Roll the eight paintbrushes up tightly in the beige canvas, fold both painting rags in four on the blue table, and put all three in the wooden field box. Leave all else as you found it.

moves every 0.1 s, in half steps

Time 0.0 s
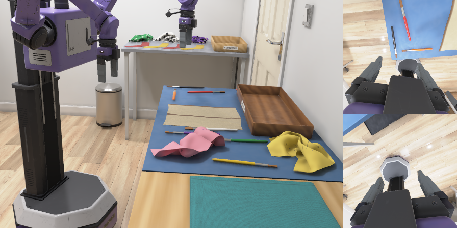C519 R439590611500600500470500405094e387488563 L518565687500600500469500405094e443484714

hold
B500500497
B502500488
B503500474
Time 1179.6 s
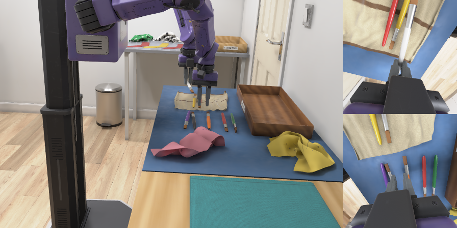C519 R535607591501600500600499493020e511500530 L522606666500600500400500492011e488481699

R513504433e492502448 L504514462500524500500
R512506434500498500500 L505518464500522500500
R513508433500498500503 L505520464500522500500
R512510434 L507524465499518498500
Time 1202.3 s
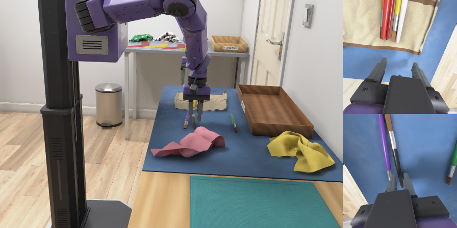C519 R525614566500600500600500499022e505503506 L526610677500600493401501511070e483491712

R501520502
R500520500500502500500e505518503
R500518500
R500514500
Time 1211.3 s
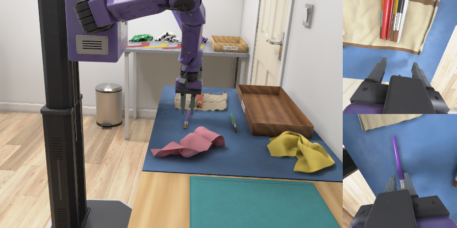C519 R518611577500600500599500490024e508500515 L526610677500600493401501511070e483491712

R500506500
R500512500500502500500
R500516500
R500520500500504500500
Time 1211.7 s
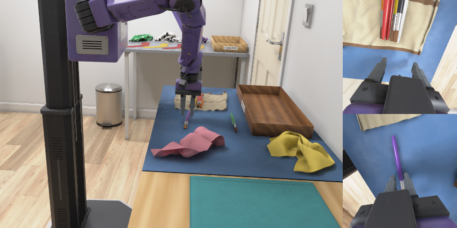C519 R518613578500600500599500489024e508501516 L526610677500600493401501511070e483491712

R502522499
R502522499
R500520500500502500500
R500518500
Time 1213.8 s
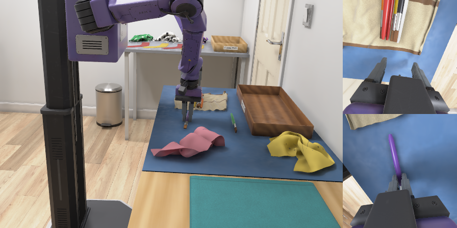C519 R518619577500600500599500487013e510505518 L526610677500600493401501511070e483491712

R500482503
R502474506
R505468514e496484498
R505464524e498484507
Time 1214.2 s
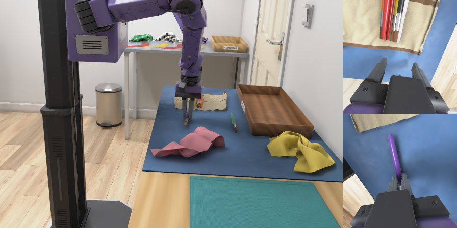C519 R519615579500600500599500487013e509502518 L526610677500600493401501511070e483491712

R507464536e501486520
R511464546e504486529
R511470552500498500500e506492534
R512474556e507496539
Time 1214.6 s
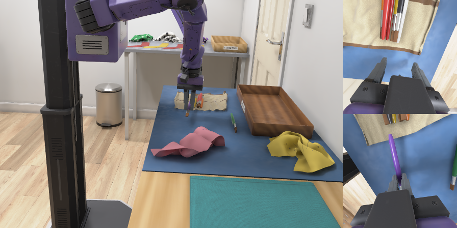C519 R520609585500600500599500487013e510500522 L526610677500600493401501511070e483491712

R512480556e507500542
R513484558e507502542
R514488559e507504544
R514490559e507506544
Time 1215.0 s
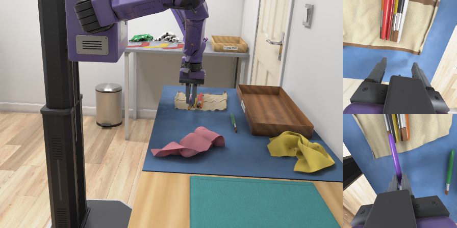C519 R522606594500600500599500488013e511500529 L526610677500600493401501511070e483491712

R514492559e507510547
R514494559e505512546
R513496560e505518546
R513496560
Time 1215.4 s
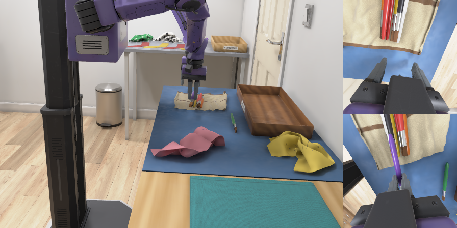C519 R524605605500600500599500488013e512502537 L526610677500600493401501511070e483491712

R513498560
R513500560502498499500
R514504559
R514504559
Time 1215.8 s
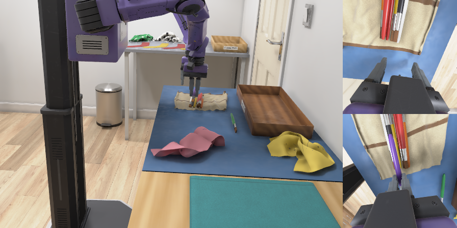C519 R527605616500600500599500488013e512505546 L526610677500600493401501511070e483491712

R514506559
R513508560e496534554
R514510559
R513514558
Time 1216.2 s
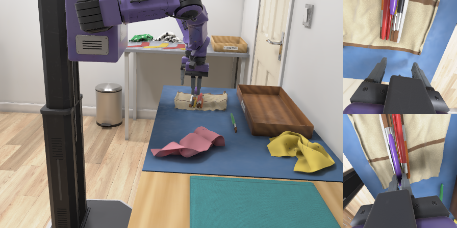C519 R529606626500600500599500489013e511510555 L526610677500600493401501511070e483491712

R512518553
R511520549
R507522539500498500500
R507522529
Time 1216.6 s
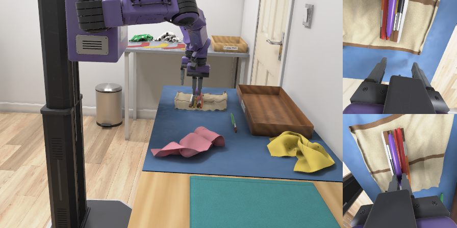C519 R531609634500600500599500489013e509516563 L526610677500600493401501511070e483491712

R505518514
R502514509
hold
hold
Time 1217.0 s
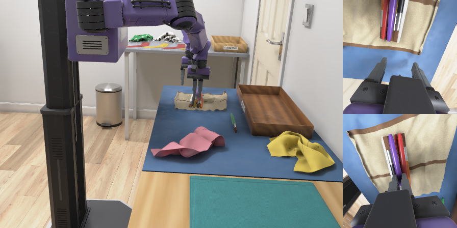C519 R531612637500600500599500489013e508519565 L526610677500600493401501511070e483491712

hold
R500500500500500500510
R500500500500500500503
R500500500500500500497
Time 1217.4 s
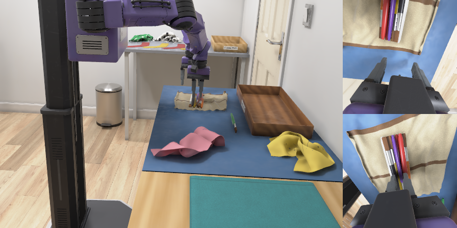C519 R531612637500600500599500489016e508519566 L526610677500600493401501511070e483491712

R499500498
hold
R500494497
R502488496
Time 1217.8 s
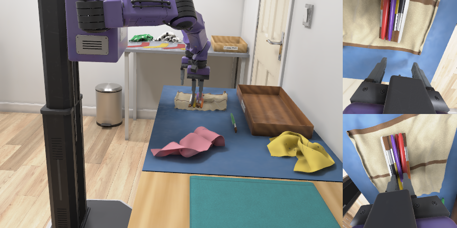C519 R531612636500600500599500489020e508519565 L526610677500600493401501511070e483491712

R507478486
R515472474
R524470458500498500500e514480456
R531472444
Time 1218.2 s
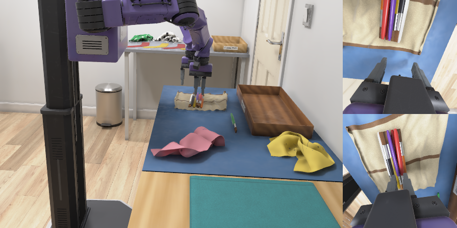C519 R534607632500600500599500490020e509515562 L526610677500600493401501511070e483491712

R537478433500498500500
R539484429
R538490427
R538492427
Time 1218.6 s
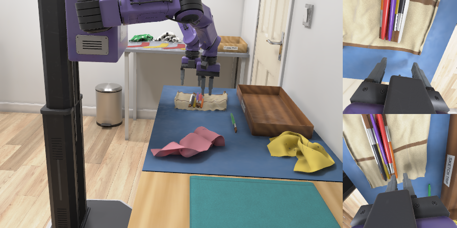C519 R540605622500600500600500491020e512512552 L526610677500600493401501511070e483491712

R536496426500498500500e510496444
R538498425e508502442
R538500425
R538502425498498501503
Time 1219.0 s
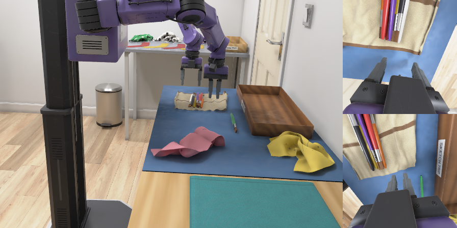C519 R546604609500600501600500491020e513511542 L526610677500600493401501511070e483491712

R536502426
R536504426
R536506426e498506449
R536508426e498510452
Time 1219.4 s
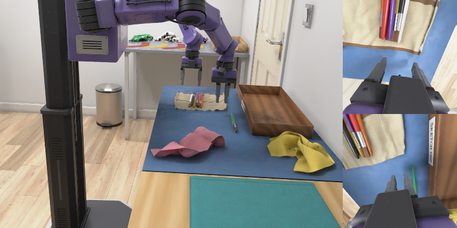C519 R553605597500600500600500492023e513511533 L526610677500600493401501511070e483491712

R535510427e496512453
R533512426500498500500
R532516427
R530518428
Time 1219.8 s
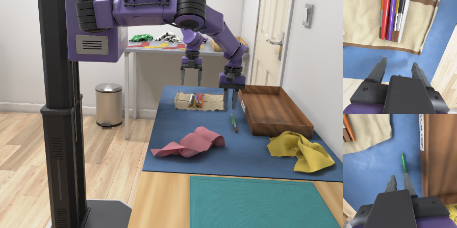C519 R559607583500600500600500493023e513513525 L526610677500600493401501511070e483491712

R524520436
R518520445499498498500
R511518461
R505514475
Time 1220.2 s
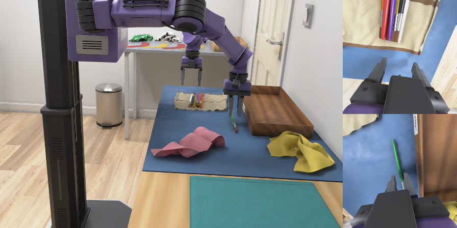C519 R562611574500600500600500494023e512515521 L526610677500600493401501511070e483491712

hold
hold
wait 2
R502504499
R502508499
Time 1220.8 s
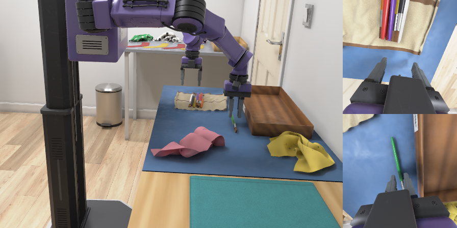C519 R562611573500600500600500494023e512515520 L526610677500600493401501511070e483491712

R500514497
R499516498e502518499
R499520498e499520496
R499520498e500516500
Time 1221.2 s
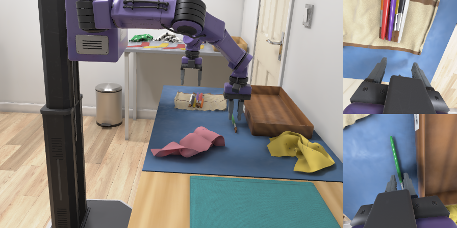C519 R563614573500600500600500494023e512518520 L526610677500600493401501511070e483491712

R502520499
R502520499
R500518500
R498514501
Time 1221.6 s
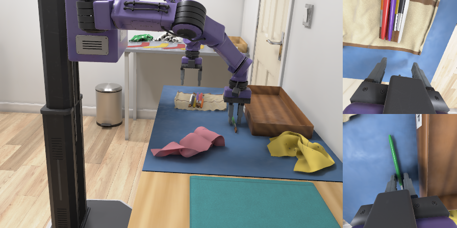C519 R563617573500600500600500494023e512520521 L526610677500600493401501511070e483491712

R500508500
hold
hold
R500500500500500500495
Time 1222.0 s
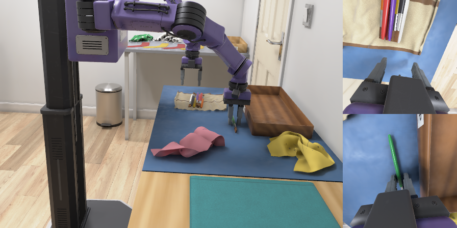C519 R563619573500600500600500494023e512520521 L526610677500600493401501511070e483491712

hold
hold
hold
R499500498500500500496
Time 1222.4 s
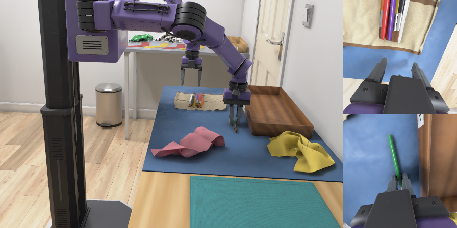C519 R563619573500600500600500494018e512521521 L526610677500600493401501511070e483491712

hold
R500500500500500500496
hold
R500500500500500500497
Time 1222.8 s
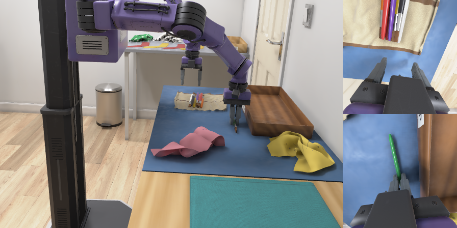C519 R563619573500600500600500494010e512521521 L526610677500600493401501511070e483491712

hold
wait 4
R500496500
R498490501
R498482504
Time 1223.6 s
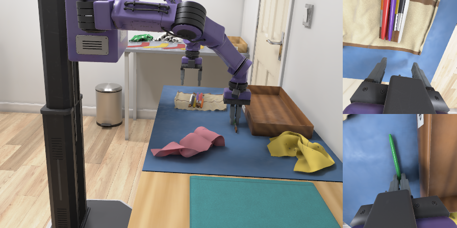C519 R563618573500600500600500494009e512520521 L526610677500600493401501511070e483491712

R495474507
R490468516500502500500
R485464526
R480464538
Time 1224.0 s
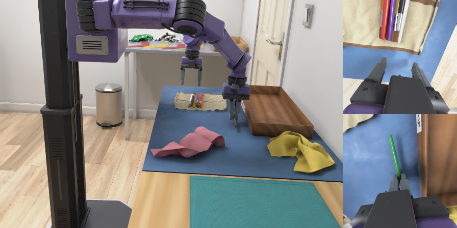C519 R561613575500600500600500493009e512516521 L526610677500600493401501511070e483491712

R475466548e501480513
R472470553
R472476556
R471480557501502502500
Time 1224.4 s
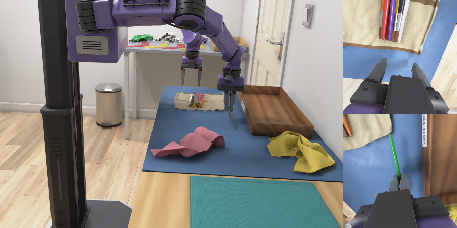C519 R558608582500600500600500493009e512513524 L526610677500600493401501510070e482491712

R471484557
R469486559
R469488559
R469490559e503496534
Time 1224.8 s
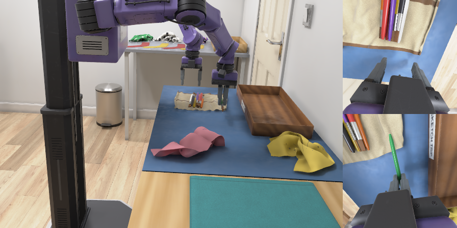C519 R552605593500600500600500492009e513511530 L526610677500600493401501510070e482491712

R469494559e502496536
R469496559e502498538
R470496560e501502541
R469496562500502500500
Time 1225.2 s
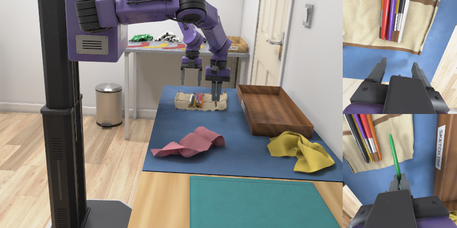C519 R547605602500600500600500492009e513510537 L526610677500600493401501511070e483491712

R467498560
R469500559
R469502559
R470504560
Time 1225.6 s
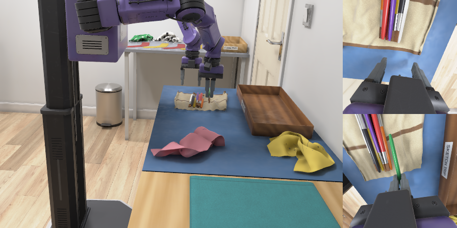C519 R541604613500600500600500491009e513510545 L526610677500600493401501511070e483491712

R469506559502500499500
R470506560e494512548
R469508559e493514546
R469510559500502500500e491520545
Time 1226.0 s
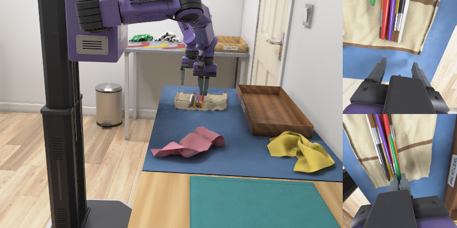C519 R536606624500600500600500491009e512512553 L526610677500600493401501511070e483491712

R471514557
R471516555
R477520549
R480520538
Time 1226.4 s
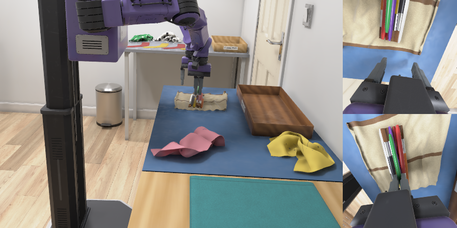C519 R532608632500600500600500490009e509515561 L526610677500600493401501511070e483491712

R487520527
R492518518
R495514510
R500508503502502499500
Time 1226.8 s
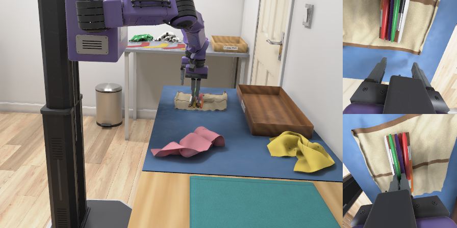C519 R529611637500600500599500490009e508518565 L526610677500600493401501511070e483491712

hold
hold
R500500500500500500500
hold
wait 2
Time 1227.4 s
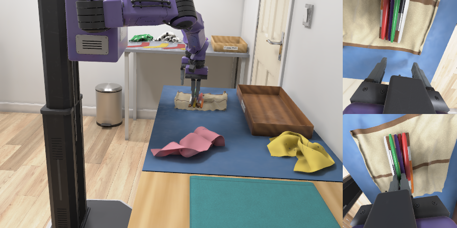C519 R529612637500600500599500489009e508518565 L526610677500600493401501511070e483491712

hold
R499502498500500500504
hold
R499502498500500500503
hold
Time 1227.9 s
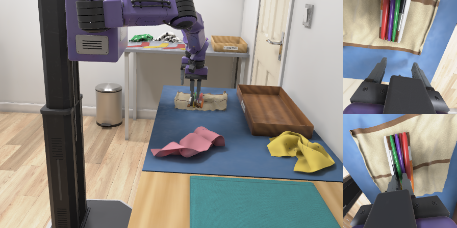C519 R529612637500600500599500489016e508518565 L526610677500600493401501511070e483491712

hold
R500494500
R499488498
R493478492
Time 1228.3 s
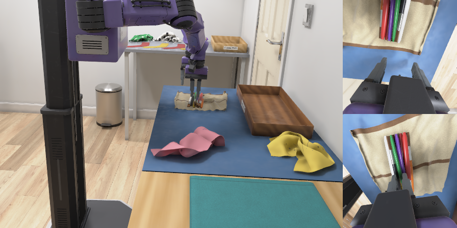C519 R529612637500600500599500489016e508518565 L526610677500600493401501511070e483491712

R484470485
R476470476503500500500
R468476469503500500505 L497500500500500500495
R464484465503500500500e510470460 L493498498500500503500
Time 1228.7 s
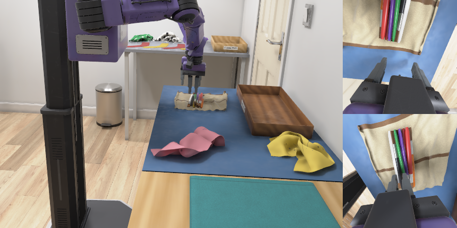C519 R526607633501600501599500489019e509512561 L526610677500600493401501511066e483491712

R460490463503500500506 L486498493500500503494
R460494463 L478498487500500503500
R460496463501500502504 L470498484501500504496
R460500463 L466498476
